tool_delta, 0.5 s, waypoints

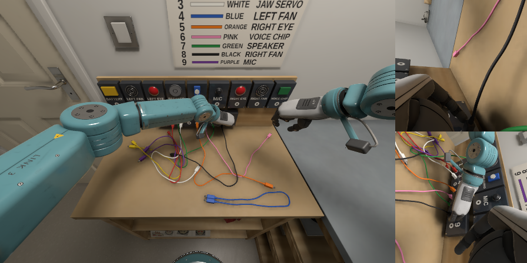R 271 298 313, 24 91 34, -82 0 57, 12, tips 15 28 124, 16 66 125, 6 43 74. L 110 436 468, -1 81 58, -100 0 -3, 10, tips 15 -29 124, 16 -66 125, 6 -41 72. Base. Head 0 46. Camera 493, 0 72 70, 100 0 0

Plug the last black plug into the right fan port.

R500500500500500500499t500500500i500500500m500500500 L496520441500500500501t500500500i500501500m500498501 B500500500 E501500
